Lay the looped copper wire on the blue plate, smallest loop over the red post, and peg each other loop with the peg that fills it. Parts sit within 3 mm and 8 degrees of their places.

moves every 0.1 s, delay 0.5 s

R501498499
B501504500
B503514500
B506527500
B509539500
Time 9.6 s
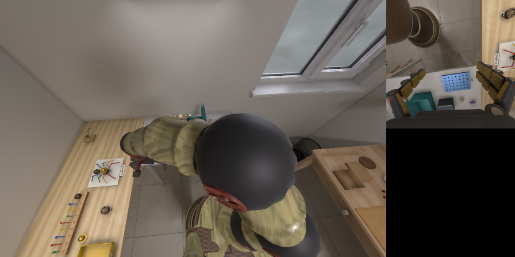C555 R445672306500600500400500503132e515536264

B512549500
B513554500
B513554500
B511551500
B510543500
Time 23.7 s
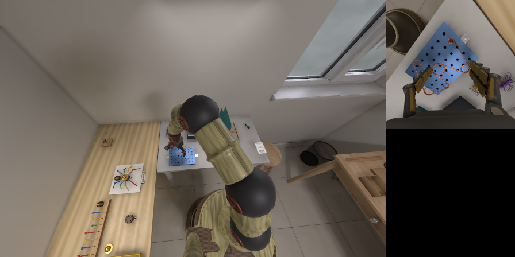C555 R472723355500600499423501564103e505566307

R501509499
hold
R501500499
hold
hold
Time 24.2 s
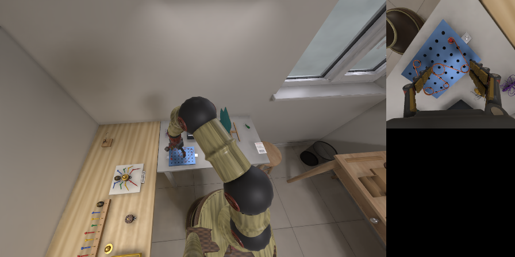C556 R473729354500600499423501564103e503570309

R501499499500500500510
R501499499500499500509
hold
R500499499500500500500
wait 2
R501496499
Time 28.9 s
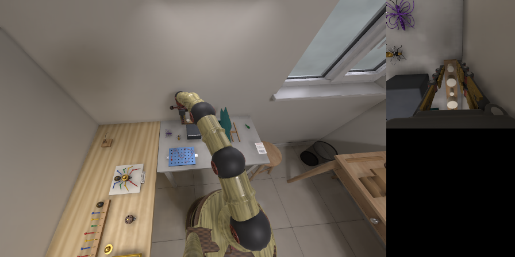C556 R478726430500600504492496600033e511605341

hold
hold
hold
hold
hold
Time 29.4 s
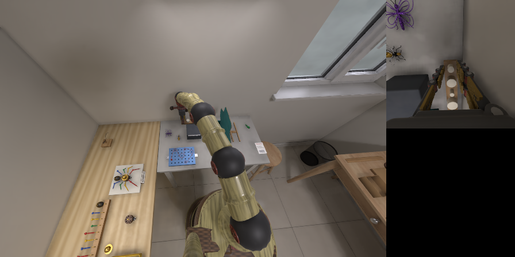C556 R478726431500600504492496600032e511606341

hold
hold
R501494498
R501488498
R501483498
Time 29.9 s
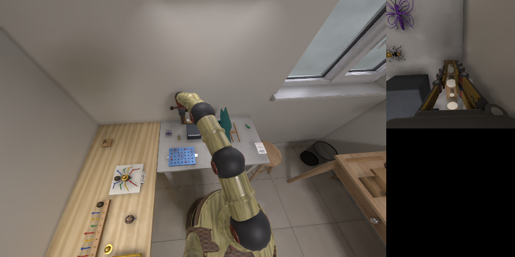C556 R478726431500600504492496600017e511606341

R501482498
R501485498
hold
hold
hold
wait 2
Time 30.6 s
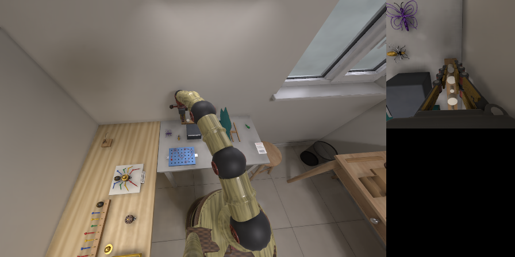C556 R478720430500600504492496600017e511601340

hold
R501497498
R501497498
R501497498
hold
hold
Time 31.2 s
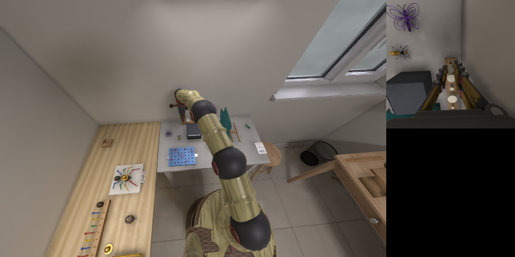C556 R478720430500600504492496600017e511601339

R500494492
R498489484
R496485472
R494484463
R493485455499500500500
R492486451497500500500
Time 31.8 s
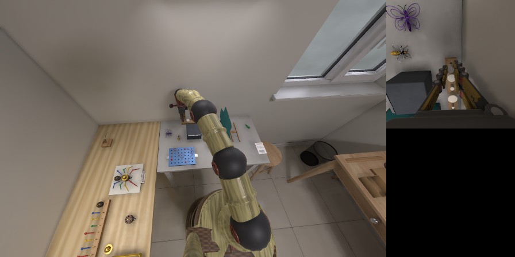C556 R478719430500600504492496600017e511600339

R492489448496500500500
R492491448496500500500
R491492447
R491493447
R491496447
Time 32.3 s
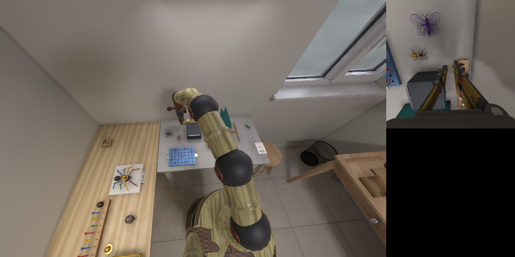C556 R475713413500600505492495600017e510583328

R491499448498500500500
R491503448
R491507451
R494515459
R496520471
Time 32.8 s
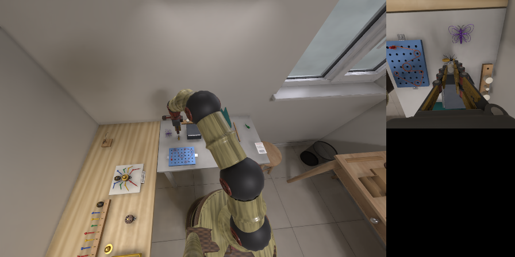C556 R470710386500600501492499600017e508569315

R499522484
R500517494
R501509499
R501501499
hold
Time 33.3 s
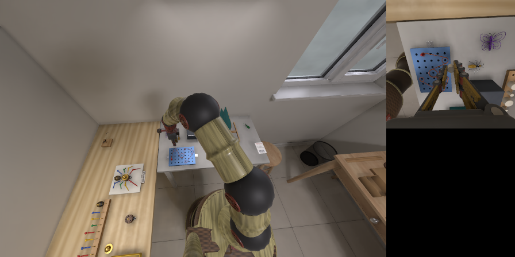C555 R465715363500600500492500600017e504566307

hold
R500501500
R500505501
R500507500
R501507499
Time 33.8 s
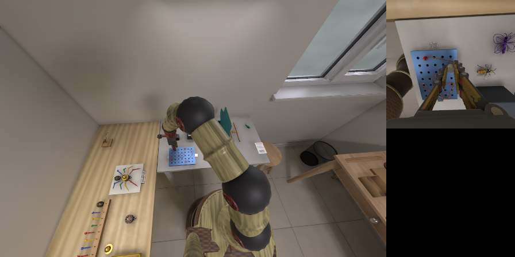C556 R465721360500600499492501600017e502569308

R501506499
R501506499
R500503499
hold
hold
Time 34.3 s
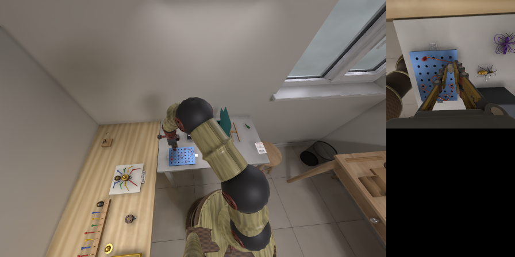C556 R465724361500600499492501600017e501571309

R501499499500500500511
hold
hold
hold
hold
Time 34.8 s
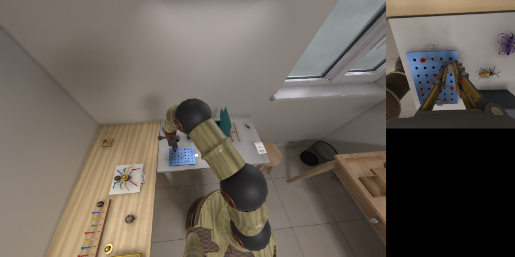C556 R465726361500600500492500600017e501572310

hold
R501496499
R501489499
R501480500501500500509
R503471507
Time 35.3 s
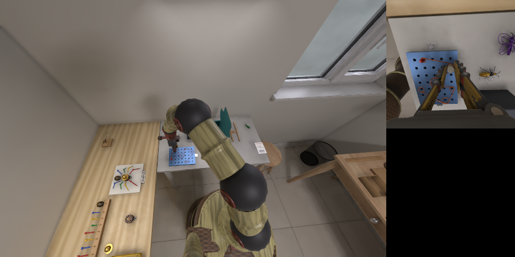C556 R465727361500600499492501600028e501573310

R507466517
R512466530
R515469540
R516473545
R517477547
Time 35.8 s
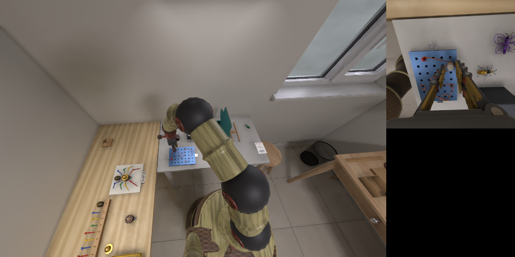C556 R465720362500600501492500600028e503568308

R518480547500500500500
R518483548
R518487549501500500500
R518491550503500500500
R519496551
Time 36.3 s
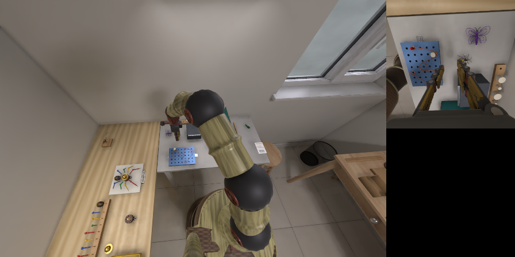C556 R472706382500600500492500600037e510566313

R519502550504500500500
R517512546
R515520540
R513527531
R509529523
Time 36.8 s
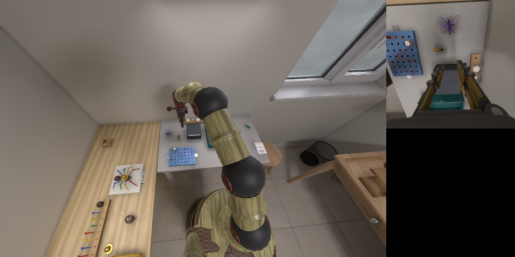C556 R481700408500600501492499600037e515574325

R506526514
R504518508
R502508502
R501501499
hold
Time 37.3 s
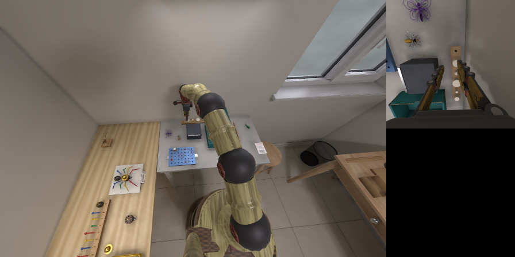C556 R488712427500600503492497600037e517592337

hold
hold
hold
hold
R500499499
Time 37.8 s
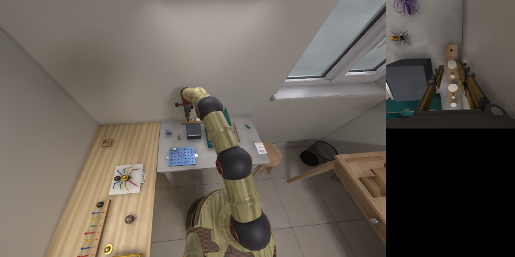C556 R489717430500600504492496600037e517596339

hold
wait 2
R502503500
R503509502
R502514502
R501515501
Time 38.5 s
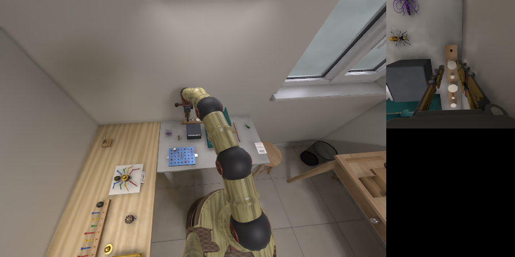C556 R489717430500600504492496600037e517596339

R501512500
R501509498
R501503499
hold
hold
R501498498501500500484
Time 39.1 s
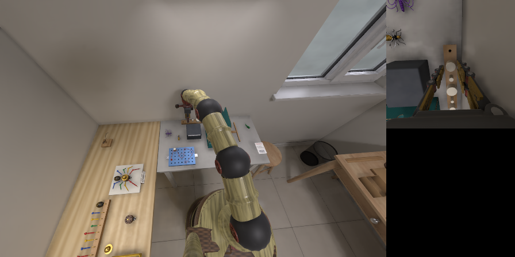C556 R489724431500600504492496600037e517602341

hold
hold
hold
hold
hold
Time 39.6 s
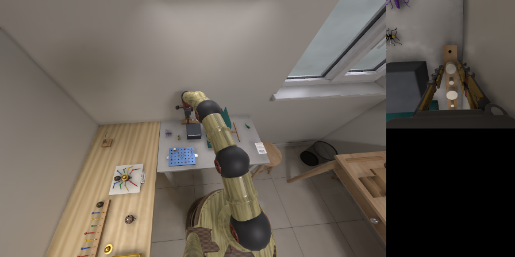C556 R489726431500600504492496600037e517603341

hold
hold
R501496499
R501490499500500501490
R501481498
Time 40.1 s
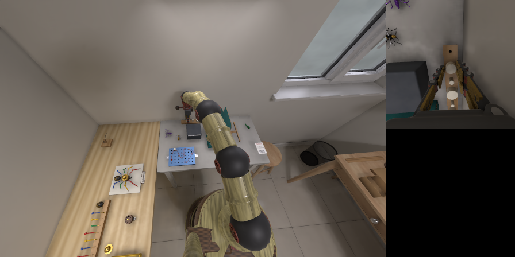C556 R489726431500600504492496600029e517602341

R500471495
R500463490
R498458479
R497458468
R496465457498500499500
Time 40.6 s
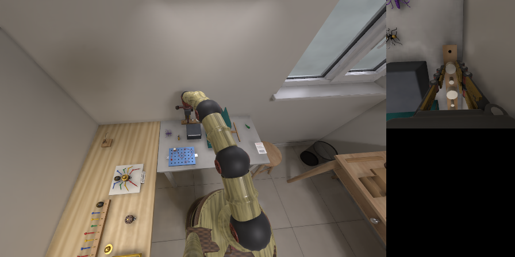C556 R489724431499600504492495600028e517600340

R495474450497500499500
R494485445496500499500
R494492444496501500500
R495499443496500500500
R494503443
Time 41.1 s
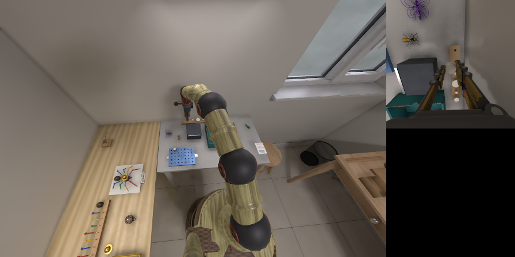C556 R488706422499600506492494600028e518580330

R494507443
R494509444
R495512444
R495513446
R494516446
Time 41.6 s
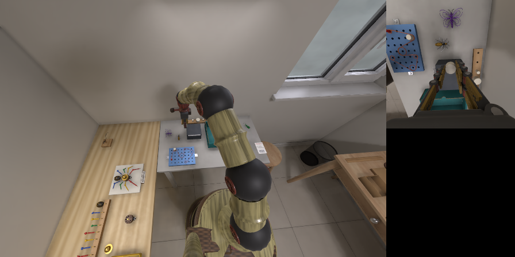C556 R484701394500600501492499600028e517565315

R494519448
R496522455
R497524465
R499522481
R501519493
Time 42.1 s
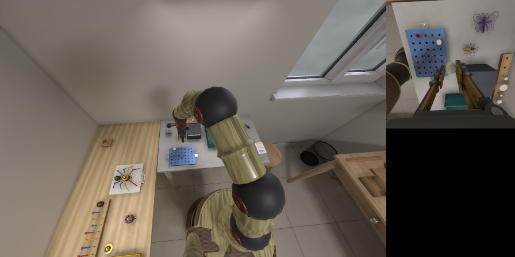C556 R481707366500600501492499600028e514559304

R501510499
hold
hold
hold
R501501499
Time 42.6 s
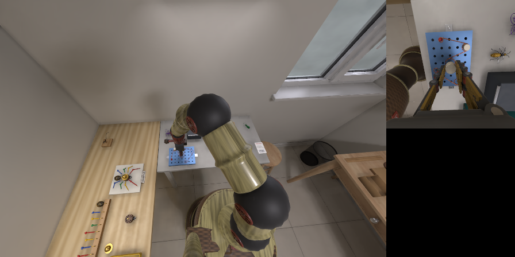C555 R479719349500600500492500600028e509562303

R501505499
R501507499
R501506499
R501506498
R501506498
